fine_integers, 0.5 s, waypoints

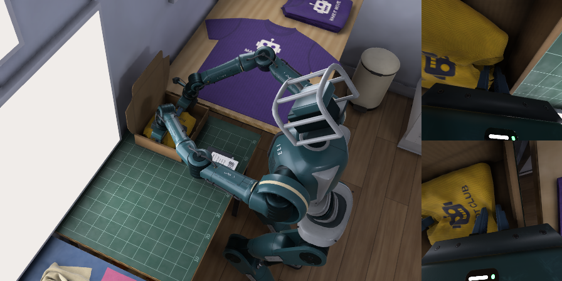R 632 -177 30, 30 13 -95, 3 -99 -13, 19. L 630 10 28, 18 3 -98, -4 100 2, 13. Base. Camera -8 1007 1579, 23 -57 -79, -89 -44 6
63222,-17655,3045,-29769,-223,-4592,1880,63029,1004,2847,-585,29579,350,1256,0,0,0

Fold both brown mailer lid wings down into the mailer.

63196,-17935,6448,-30109,-296,-4688,1954,63011,989,6335,-587,29493,341,1247,-5,15,0
